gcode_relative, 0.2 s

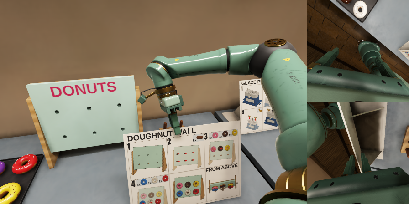R 371 -307 258, -53 3 -85, 78 -36 -51, 19. L 338 310 320, 0 0 -100, 0 -100 0, 110. Base. Head -34 36. Camera 126 -49 627, 67 -45 -59, -56 -83 0

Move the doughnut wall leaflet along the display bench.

T1 G91 G1 X0.7 Y0.3 Z-0.4 A0.0 B0.0 C0.0 S0.1
